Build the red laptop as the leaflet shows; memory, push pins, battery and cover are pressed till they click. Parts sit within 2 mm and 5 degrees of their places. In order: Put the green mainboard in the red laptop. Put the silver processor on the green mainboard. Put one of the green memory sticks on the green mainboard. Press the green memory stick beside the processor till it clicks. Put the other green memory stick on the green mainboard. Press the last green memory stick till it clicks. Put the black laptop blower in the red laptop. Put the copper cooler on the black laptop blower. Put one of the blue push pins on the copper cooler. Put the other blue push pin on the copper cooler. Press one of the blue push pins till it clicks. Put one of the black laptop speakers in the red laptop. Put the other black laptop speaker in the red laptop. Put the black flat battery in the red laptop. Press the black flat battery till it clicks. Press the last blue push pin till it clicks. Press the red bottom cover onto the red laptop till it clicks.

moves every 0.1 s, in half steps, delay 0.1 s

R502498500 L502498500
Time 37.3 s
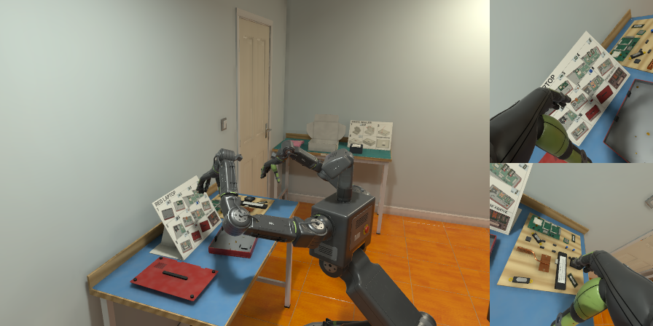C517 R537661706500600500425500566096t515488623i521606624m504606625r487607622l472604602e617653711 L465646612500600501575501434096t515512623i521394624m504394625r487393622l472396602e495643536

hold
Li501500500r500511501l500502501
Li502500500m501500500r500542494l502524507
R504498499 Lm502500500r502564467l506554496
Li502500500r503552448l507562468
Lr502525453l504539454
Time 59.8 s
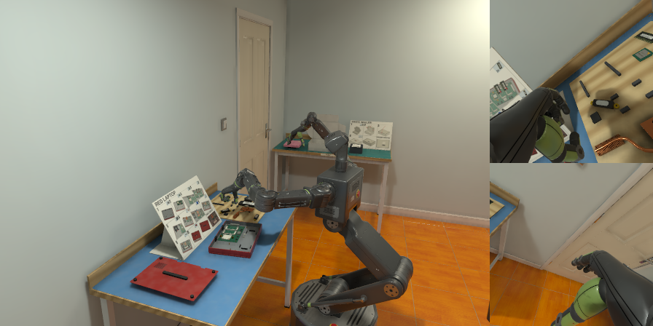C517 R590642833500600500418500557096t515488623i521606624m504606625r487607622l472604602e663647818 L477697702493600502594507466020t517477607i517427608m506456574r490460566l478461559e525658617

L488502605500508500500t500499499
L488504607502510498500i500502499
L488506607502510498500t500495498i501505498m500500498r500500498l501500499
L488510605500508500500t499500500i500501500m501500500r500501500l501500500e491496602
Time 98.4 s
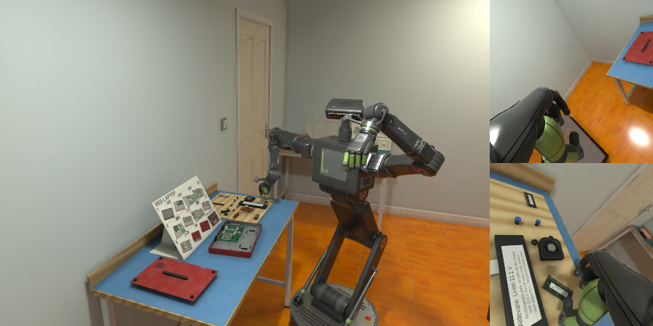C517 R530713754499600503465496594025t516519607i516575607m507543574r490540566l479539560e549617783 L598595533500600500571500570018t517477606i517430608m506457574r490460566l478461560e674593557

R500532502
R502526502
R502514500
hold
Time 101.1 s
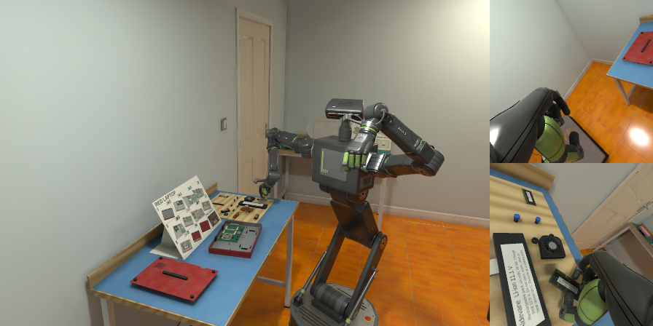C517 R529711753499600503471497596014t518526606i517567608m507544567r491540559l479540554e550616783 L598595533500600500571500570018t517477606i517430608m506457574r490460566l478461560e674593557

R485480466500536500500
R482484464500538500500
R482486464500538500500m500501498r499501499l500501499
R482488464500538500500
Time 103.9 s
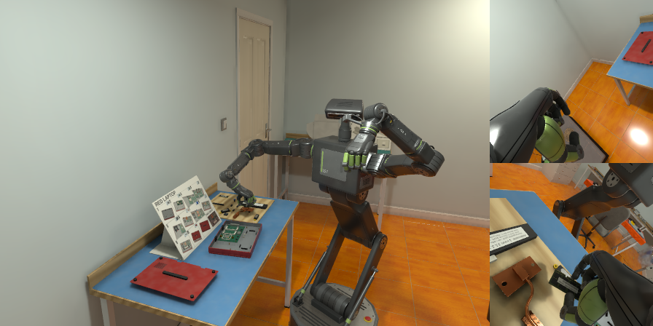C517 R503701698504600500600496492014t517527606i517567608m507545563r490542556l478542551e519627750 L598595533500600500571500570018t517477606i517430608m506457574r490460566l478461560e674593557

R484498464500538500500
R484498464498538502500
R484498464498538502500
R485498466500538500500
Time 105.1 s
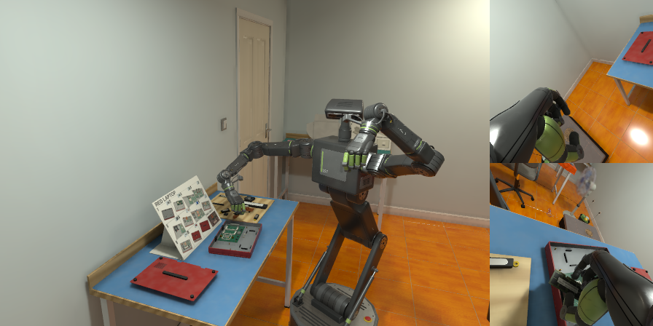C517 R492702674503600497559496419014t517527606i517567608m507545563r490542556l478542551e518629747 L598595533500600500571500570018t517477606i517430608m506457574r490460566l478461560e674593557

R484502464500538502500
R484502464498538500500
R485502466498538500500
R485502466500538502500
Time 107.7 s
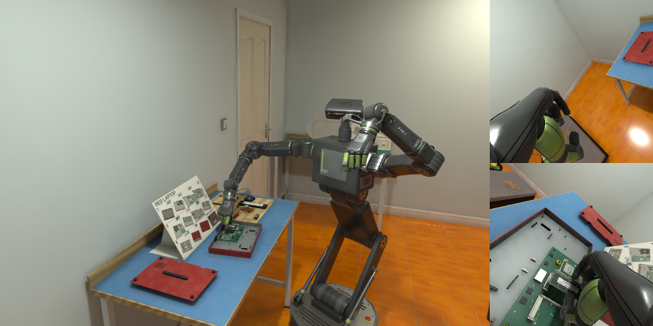C517 R481710651502600495477496403014t517527606i517567608m507545563r490542556l478542551e515628736 L598595533500600500571500570018t517477606i517430608m506457574r490460566l478461560e674593557

R496526503
R499522504497500496500
hold
R500502502
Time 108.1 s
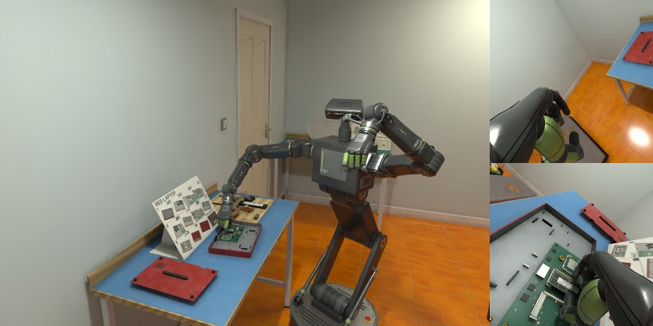C517 R480715651505600493477495403014t517527606i517567608m507545563r490542556l478542551e515633736 L597595533500600500571500570018t517477606i517430608m506457574r490460566l478461560e674593557

hold
R502498500
hold
R500500500501500496500
R498502498501498492500
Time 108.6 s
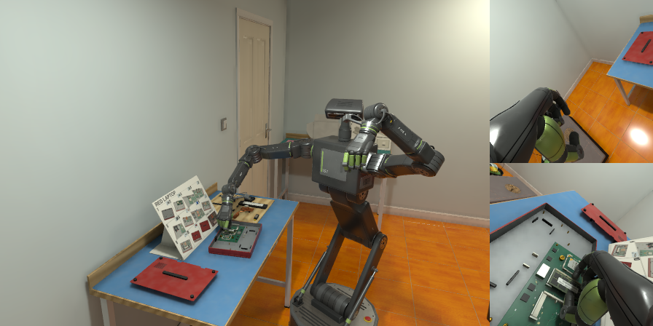C517 R480715651506600494477495403014t517527606i517567608m507545563r490542556l478542551e515633735 L598595533500600500571500570018t517477606i517430608m506457574r490460566l478461560e674593557

hold
R500502500
R500500500500500500500
R500500498
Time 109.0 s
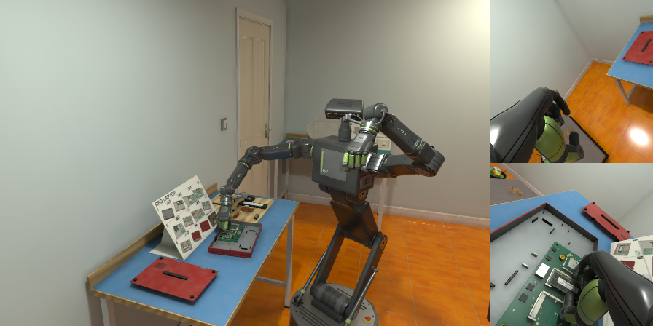C517 R480716650509599494478496403014t517527606i517567608m507545563r490542556l478542551e515634734 L598595533500600500571500570018t517477606i517430608m506457574r490460566l478461560e674593557

R502500500
hold
hold
Rt501503499i501496498r500501500
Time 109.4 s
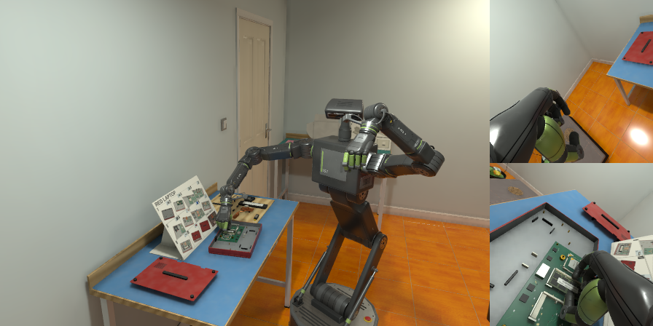C517 R480716650509599494478496403014t516527606i517567608m507545563r490542556l478542551e515635733 L598595533500600500571500570018t517477606i517430608m506457574r490460566l478461560e674593557

Rt500501500i500498500r500501500
Rt500499500i500501500r500499500
Rt499497500i499503500r500499500
hold
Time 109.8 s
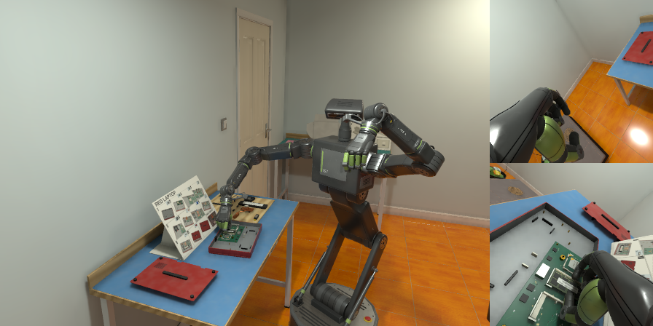C517 R480716650509599494478496403016t516525606i517568608m507545563r490542556l478542551e515635733 L598595533500600500571500570018t517477606i517430608m506457574r490460566l478461560e674593557

Rt500498500m500499504r500499504l500499503
Ri500501500m500499505
R500494502l500499503
R500488502r500500502
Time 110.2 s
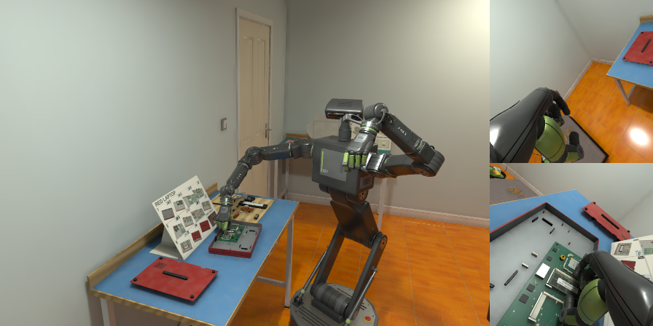C517 R480716650509599494478496403018t516524606i517570608m507544567r490541560l478541554e515635733 L598595533500600500571500570018t517477606i517430608m506457574r490460566l478461560e674593557

R502482502m500500503r500500502l501499502
R502480500m500500504l501498503
R502486500m500500505r500500502
Ri500500499r500500502l500499502
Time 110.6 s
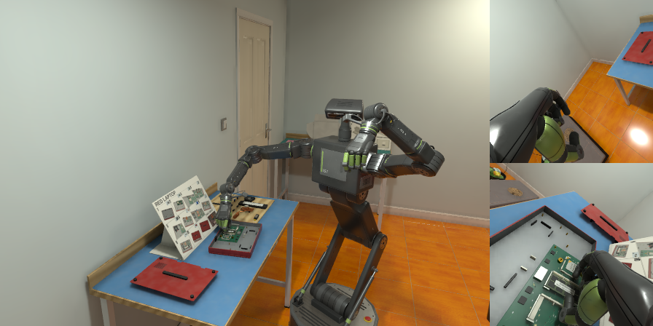C517 R480713650509599494478496403018t516524606i517570608m507543571r490541562l479539556e515633734 L598595533500600500571500570018t517477606i517430608m506457574r490460566l478461560e674593557

Rm500500503l500500502
Rr500500502
Rt501505500i500495500r500499503l500501502
R504504501503500510500
R508508499505500518500i501495500
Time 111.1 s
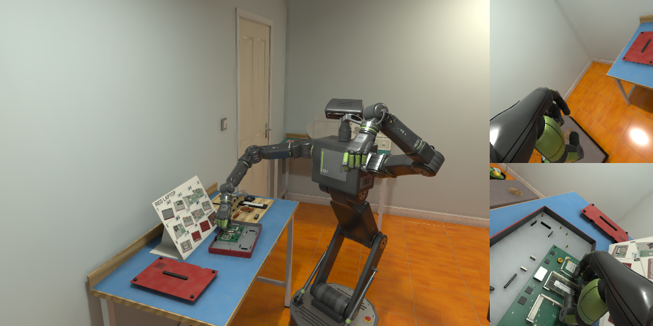C517 R480714650506600495478496403013t517527607i517567608m507543574r490540566l478539559e515632734 L597595533500600500571500570018t517477606i517430608m506457574r490460566l478461560e674593557

R508504499504500514500i501495500
R506500499501500506500t500501500i500495500
Rt500502500i500495500
R502498502t500503500i500495500
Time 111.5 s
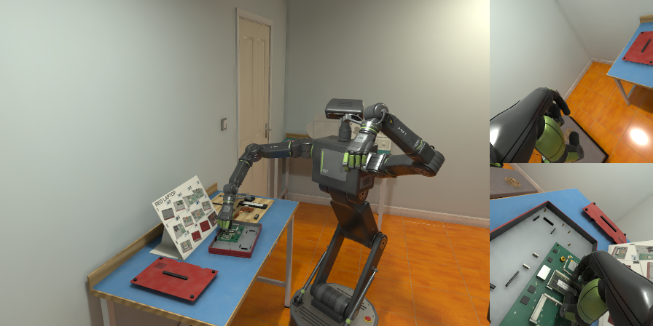C517 R480715650500600496478496402008t517529607i518561608m507543574r490540566l478539559e514630734 L598595533500600500571500570018t517477606i517430608m506457574r490460566l478461560e674593557

Rt500504500i500495500
Rt500504500i500495500
Rt500504500i500495500
Rt500503500i500495500
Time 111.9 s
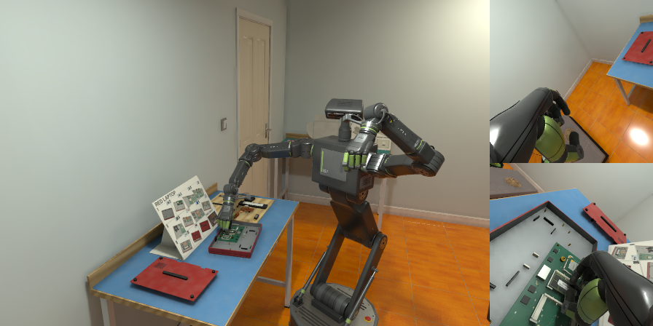C517 R480715650500600496478496402002t517533607i519556608m507543574r490540566l478539559e514630734 L598595533500600500571500570018t517477606i517430608m506457574r490460566l478461560e674593557

Rt500503500i500495500
Rt500503500i500497500
R500502502t500504500
R500506502
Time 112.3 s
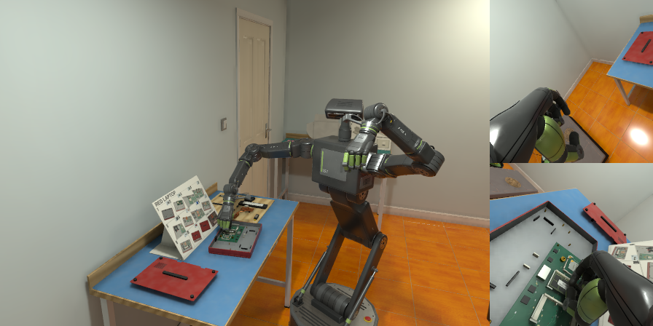C517 R480715650500600496478496402000t517537607i519551608m507543574r490540566l478539559e514630734 L598595533500600500571500570018t517477606i517430608m506457574r490460566l478461560e674593557

R502508500t500505500
R502508500t500503499i500499499
Rt502508495i502492495m500500499r500500499l501500499
Rt503518487i504483487m500500497r500500497l501500498
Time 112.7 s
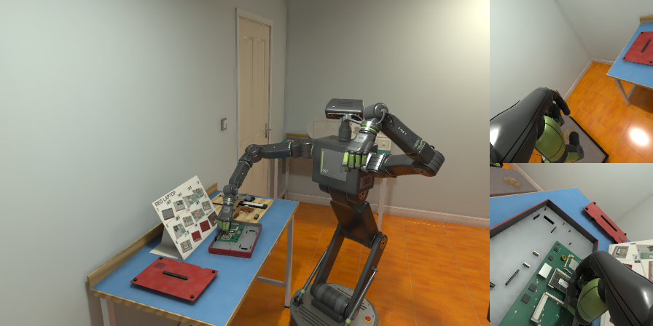C517 R480716650500600496478496403000t517540607i519552608m507543574r490540566l478539559e514631734 L598595533500600500571500570018t517477606i517430608m506457574r490460566l478461560e674593557

Rt505525479i506476479l501500497
Rt505526479m500500497r500500497
R505504503i506477479m500500497r500500497l500500498
R505510505m500500497l500500498
R505516505m500500497r500500497l500500498
